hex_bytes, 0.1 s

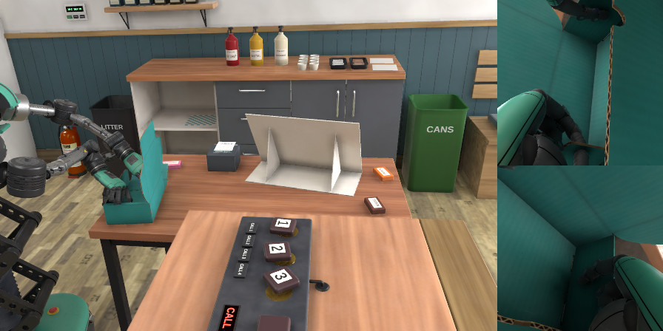R -489 770 1322, -9 93 -35, 96 -1 -28, 44, tips 15 12 125, 21 97 125, 6 45 63, -10 48 62, -21 42 51. L -409 781 1502, 47 88 7, -49 20 85, 0, tips 17 -35 107, 20 -48 108, 6 -46 61, -10 -43 56, -22 -42 51. Base. Camera 814, -2 43 90, 100 5 0

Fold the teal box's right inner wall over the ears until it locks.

8047F27FC8078207E6B1F800800800800800800800800800800800800800800800800800800800800800FFF800800800800800800800800800800800800800800800800800800
